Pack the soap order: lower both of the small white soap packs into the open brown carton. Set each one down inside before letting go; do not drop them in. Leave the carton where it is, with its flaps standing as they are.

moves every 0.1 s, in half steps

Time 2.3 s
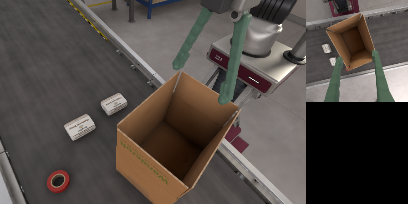C548 R528558317500600500565500424096e585467385

R503500504
R493500510
R480506524
R463512542503500499500
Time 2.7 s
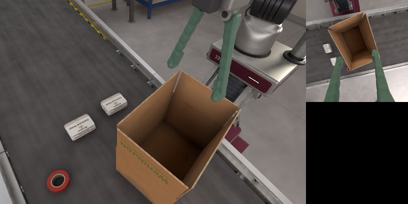C548 R525559321500600500565500424096e585467386

R449518558504500497500
R438528566504500497500
R434534571505500498500
R433542572506500496500
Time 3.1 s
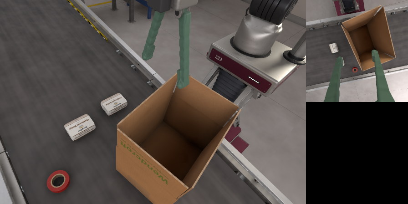C548 R511566335503600504565501424096e577469388

R434548571506500496500
R437554568508502497500
R440558567508502497500
R446562563508500497500
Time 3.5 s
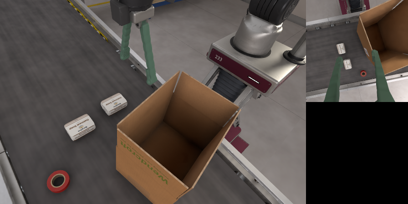C548 R497578349506599509565503424096e566476388

R449566562508500497500
R452574561509500495500
R454578556509500495500
R458580551508500497500
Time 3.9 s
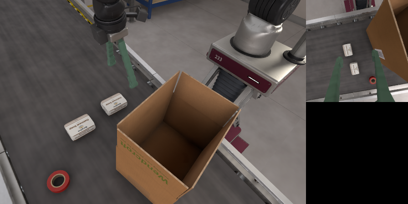C548 R486595362511598516565505424096e553486387

R464584549505500498500
R467588547505500498500
R471590544506500496500
R475592539505500498500
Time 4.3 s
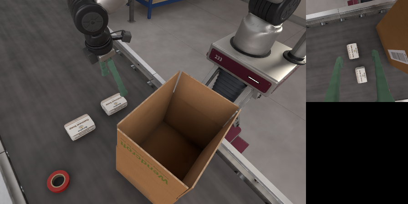C548 R479612370514597520565506424096e542500386

R480596537505500498500
R486592531504500500500
R491588524
R496572518502500501500
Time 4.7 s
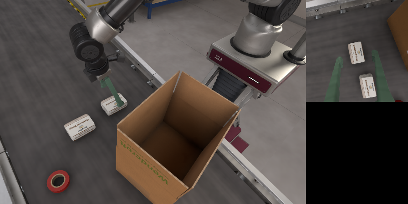C548 R475635377515596523565508424096e533515385

R500548513
R503526508
hold
hold
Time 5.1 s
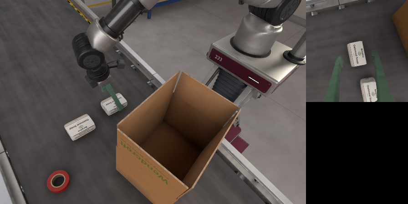C548 R475641378515596524565508424096e531520385

hold
hold
hold
R505496504
hold
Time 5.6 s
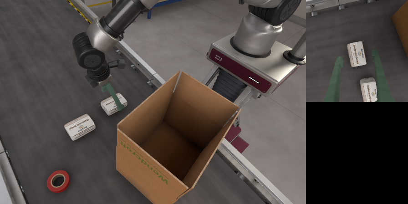C548 R475641379515596524565508425096e532519385

hold
hold
R505512504
R506528507
R507538510
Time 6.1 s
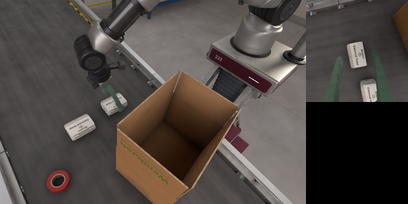C548 R475644379515596524565508425096e531521385

R507538510
R507532510
R505522509
R504510506
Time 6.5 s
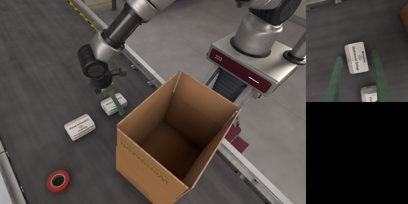C548 R476651381515596524565508425096e529525385

hold
R504498502
R502498501500500500464
hold
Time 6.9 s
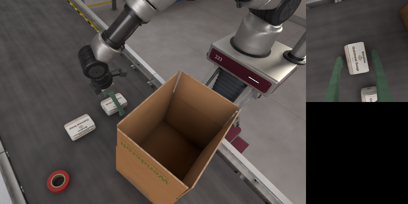C548 R476651381515596524565508425096e529526385

hold
hold
hold
hold
R503498504500500500494
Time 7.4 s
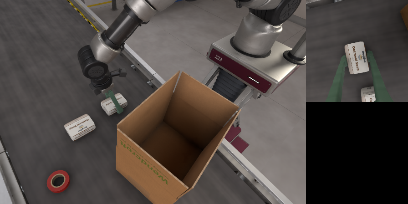C548 R476651381515596524565508424065e529526385

hold
hold
hold
hold
R504478500
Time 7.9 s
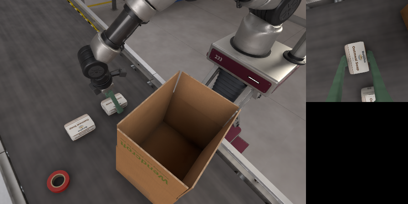C548 R476651381515596524565508424064e529526385

R504454497
R506424492
R511406490
R517394483500498500500
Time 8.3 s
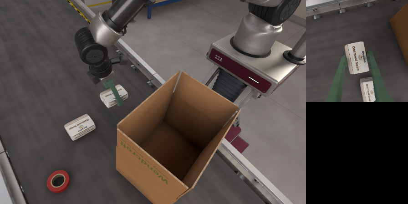C548 R477634378515596523565508425064e533515385

R525394481500496500500
R531394477501496498500
R534396474501496498500
R540398470501494498500
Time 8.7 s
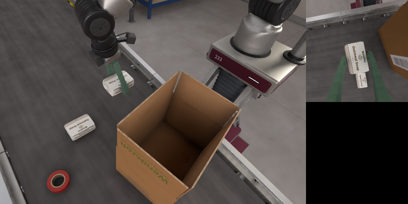C548 R483612372514596524568508427064e543499385

R545402470501494498500
R548404467501494498500
R552406465501494498500
R557410463501494498500
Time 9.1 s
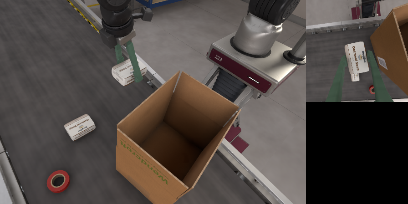C548 R494591364513596525571508430064e555485385

R563416459501494498500
R569426455500494500500
R575436449500494500500
R583456446501496498500
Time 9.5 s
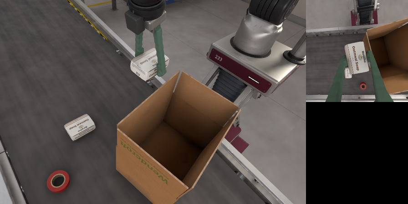C548 R507578355512596525574508434064e567476385

R588476439501496498500
R590498440501494498500
R590514438501494498500
R583522444
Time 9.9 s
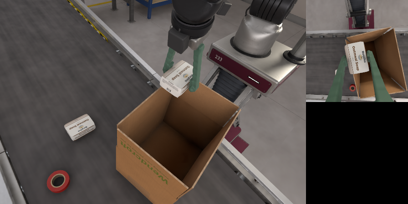C548 R528577340511596527577508437064e577473381

R572524450500498500500
R554520464
R537514478498498499500
R520506490
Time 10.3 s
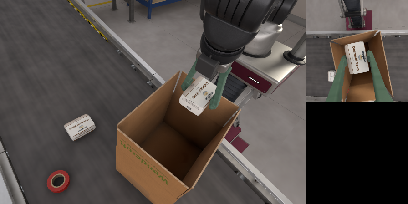C548 R538582332511596527578508438064e581474377

R507500499500500500500
hold
hold
R500516504
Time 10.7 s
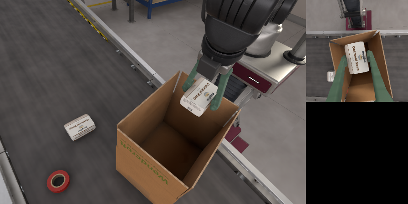C548 R538582332511596527578508438064e581474376

R500540504
R497566505e466554451
R496584505
R497596507
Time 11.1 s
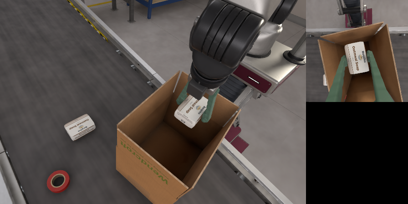C548 R537598333512595528578508438064e578479371

R497602507
R497602505
R497602505
R497602507
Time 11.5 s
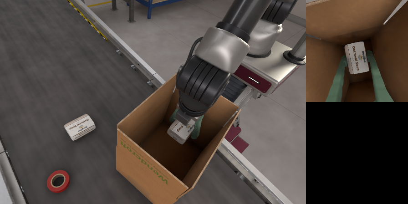C548 R536618333512595528578508438064e571490363

R494604508
R495602506
R497602507
R497588505
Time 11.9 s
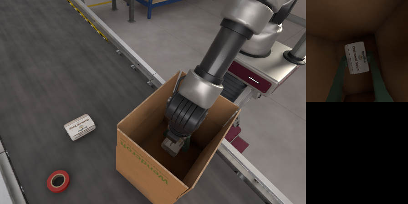C548 R534644335512595528578508438064e564506356

R497574505
R498552504
R500534504
R501522503500500500500
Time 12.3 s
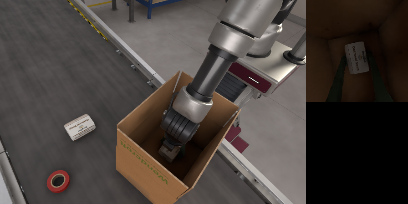C548 R534655335511596527578508438064e561515353

R501518503
R501508503
hold
hold
R503504504500500500516
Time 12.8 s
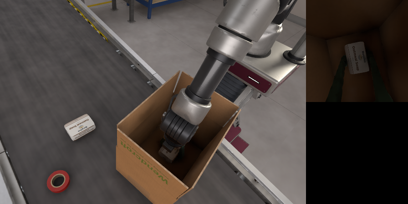C548 R534656335512596527578508438064e561517352

hold
hold
hold
R501498503
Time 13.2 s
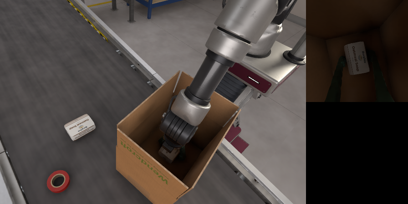C548 R534657335512595527578508438081e560517352

hold
hold
hold
R504478500
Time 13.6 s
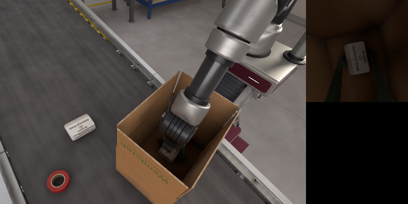C548 R534657335512595527578508438081e560518352

R504456500
R505430498
R508412497
R509400495
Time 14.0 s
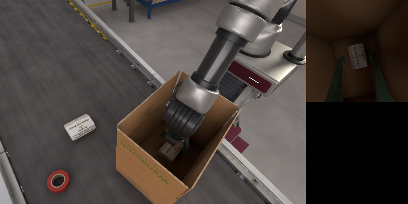C548 R534644335511596527578508438081e564507355

R509392495
R509388495500500500500
R510390493499500502500
R510390489498502504500
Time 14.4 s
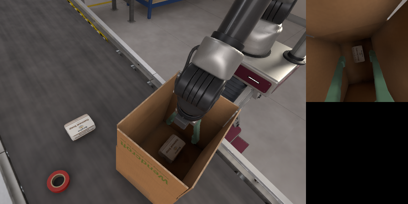C548 R536620333511596526578508438081e571491363

R505388485498504504500
R498392481496502503500
R490394478496502505500
R475400482495504506500
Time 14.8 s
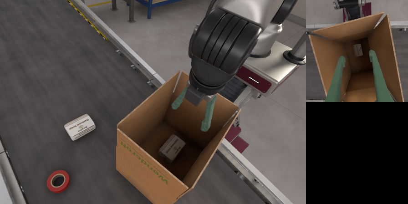C548 R535596329508597523576509436081e578479371

R458404487495504506500
R436416499495502506500
R420430511495502506500
R410452522492504507500
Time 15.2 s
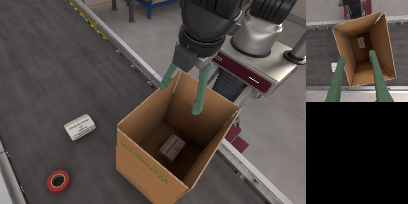C548 R522578328503598518574510434081e577476377

R404470530492504507500
R397488536491504509500
R397508536491504509516
R402526536491504509500
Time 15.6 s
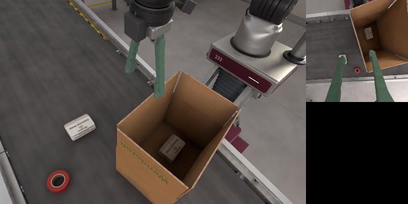C548 R500575335498599512572510431081e568478380

R407538534491504509500
R412550532491504509500
R418560530491504509500
R423570528491504509500
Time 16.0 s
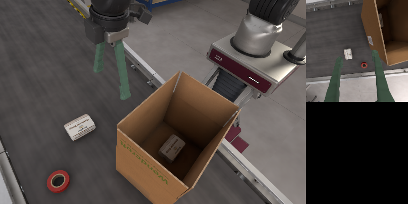C548 R480586341493600507569510428096e557486382

R426578525491504509500
R433584522492502507500
R441588519492502507500
R447592515492504507500
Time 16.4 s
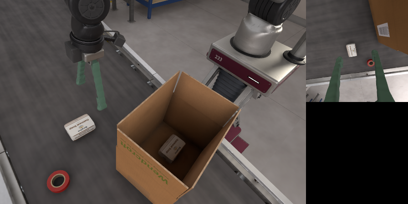C548 R466601346489599502567509426096e545498383

R452594513494504508500
R457596513494502508500
R461600508495502506500
R468592507496502505500
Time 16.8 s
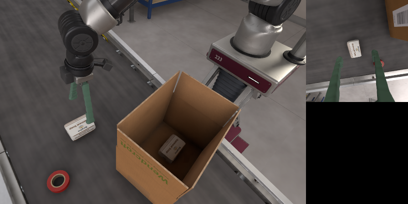C548 R453625348485599498565509424096e535513383

R478584505496500503500
R489564504
R496544503
R501520503
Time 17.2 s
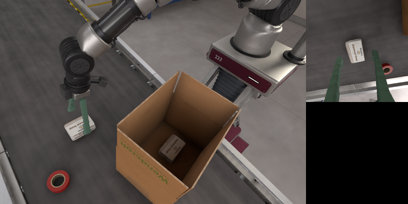C548 R449640349484599497565508424096e530526383

hold
hold
hold
R501514503
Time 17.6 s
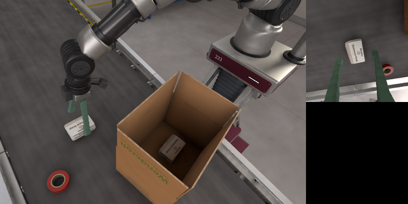C548 R449641349484599497565508424096e530526383

R498528504
R497538505
R497536507
R499530506
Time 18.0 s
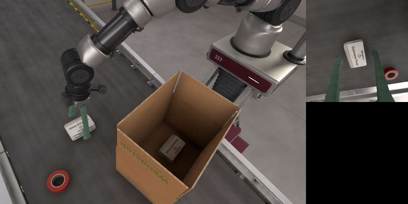C548 R448649349484599497565508424096e528533383

R502522505
R503510504
hold
hold
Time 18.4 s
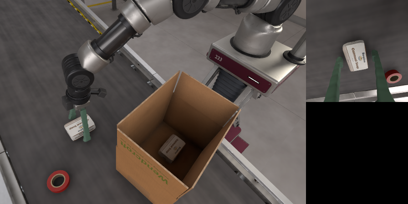C548 R447652350484599497565508424096e528536383

R505496504499502502464
hold
hold
hold
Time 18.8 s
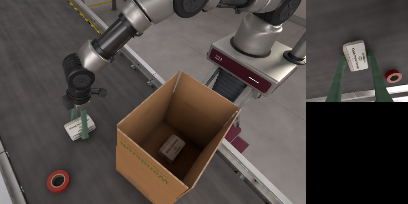C548 R447652350483599497564509424065e528536383

hold
hold
R505498503500498500495
hold
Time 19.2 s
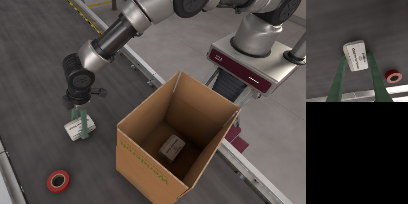C548 R447652350483599497564509424064e528536383

hold
R505476503
R508452502
R513424500
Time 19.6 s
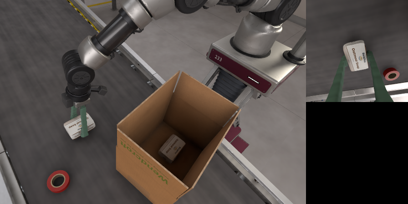C548 R448647349483598497565509424064e529531383

R519406498
R526394492500498500500
R535392487501496498500
R541394484501496498500
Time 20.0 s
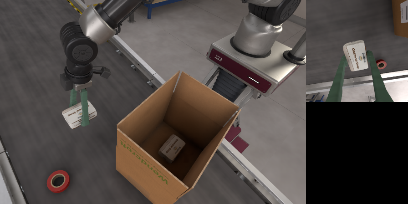C548 R453626347483598496566509425064e535513384

R544396481501496498500
R550398479501494498500
R553400476501494498500
R557404472501494498500
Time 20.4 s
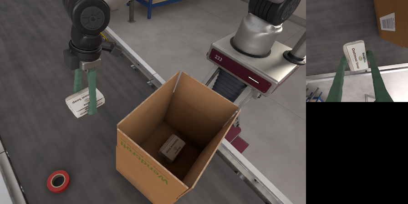C548 R463604342483598496569509428064e545497384

R562408471501494498500
R565414469500494500500
R571416467500494500500
R578426461501494498500e534490470
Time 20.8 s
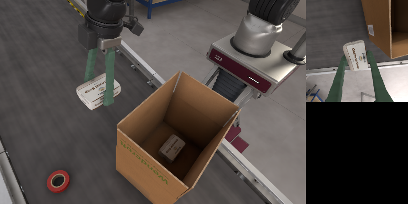C548 R476585335483598495572509431064e558484384

R585436456501494498500
R592456450501494498500
R595476452501494498500
R596496450501494498500
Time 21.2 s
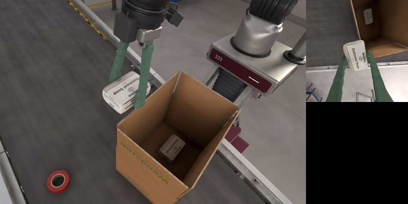C548 R495576324484599495575508434064e571476382

R595512447500494500500
R590522449500496500500
R582526457
R561522469501498498500
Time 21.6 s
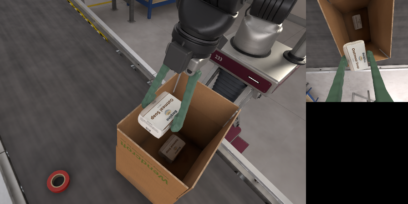C548 R514580312485599495577509437064e580474377

R540514481
R521506492498498499500
hold
R503496504
